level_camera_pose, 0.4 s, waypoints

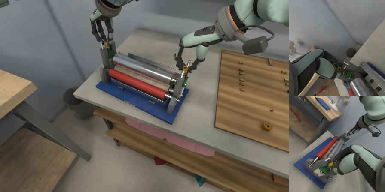R 113 232 284, 0 100 0, -87 0 50, 10, tips 13 28 105, 18 52 105, 4 48 105. L -129 233 425, 0 100 0, 87 0 -50, 10, tips 13 -26 105, 18 -48 106, 4 -49 105. Base. Head 0 34. Camera 401, 0 78 62, 100 0 0
R528558321500600500413500550010t500500500i500500500m500500500 L468558356500600500587500450010t500500500i500500500m500500500 B500500500 E500500

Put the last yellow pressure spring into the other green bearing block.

R528562321500600500414500551008t500502499i500499500 L468561357500600500586500450008t500498499i500501499m500501499
